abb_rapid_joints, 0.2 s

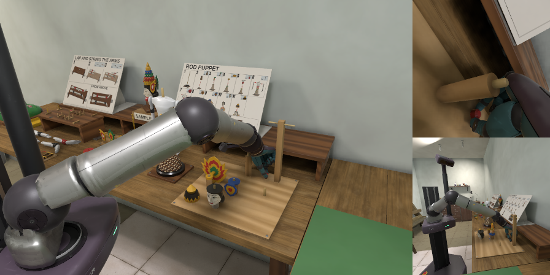R joints -23 69 45 66 -77 25 9, 562 512 16, 33 -9 -94, 26 96 0, 4, tips 15 32 124, 16 59 126, 6 43 74, -10 41 66, -21 39 59. Torso joints 586. Base. Camera 446 -422 592, -10 90 -42, 99 9 -4
MoveAbsJ [-22.6,69.2,44.6,65.6,-76.7,25.4,9.3], vmax, fine, tool0;
g_MoveTo 4.0;
Set_thumb [14.8,32.4,124.4];
Set_index [15.9,59.5,125.8];
Set_middle [6.4,43.4,73.6];
Set_ring [-9.6,40.6,65.7];
Set_little [-21.4,39.3,59.2];
Set_torso [585.6];
Set_base [0.0,0.0,0.0];

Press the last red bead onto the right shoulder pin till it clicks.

g_MoveTo 0.0;
Set_thumb [16.0,43.2,121.8];
Set_index [16.9,50.0,123.1];
Set_middle [6.4,43.4,69.9];
Set_ring [-9.6,40.6,62.1];
Set_little [-20.9,39.3,56.3];
